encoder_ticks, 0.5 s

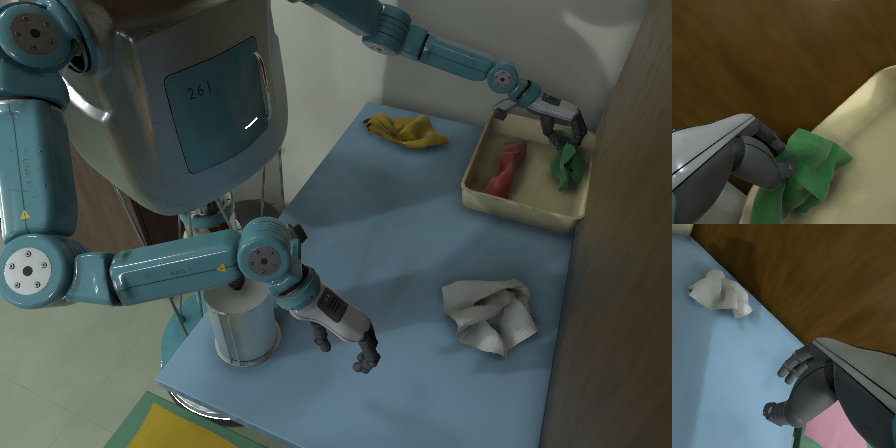R joints 44 34 -52 99 30 -67 36, 531 -160 902, 0 0 -100, 97 25 0, 41, tips 15 19 124, 21 75 125, 4 75 125. L joints 29 47 -13 52 63 -17 -15, 581 599 878, 41 11 -91, -88 -23 -42, 0, tips 16 -44 121, 19 -58 124, 4 -57 124. Torso joints 367. Base. Camera 791 -495 1582, -45 55 -70, 77 63 0
2553,2440,1452,3174,2393,1282,2457,41,15,19,124,21,75,125,4,75,125,2373,2582,1898,2637,2764,1852,1874,0,16,-44,121,19,-58,124,4,-57,124,367,0,0,2048

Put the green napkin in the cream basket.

2553,2440,1452,3174,2392,1282,2457,41,15,19,124,21,74,125,4,74,125,2287,2589,1943,2711,2699,1859,1949,0,18,-62,113,20,-43,118,5,-50,121,367,0,0,2048
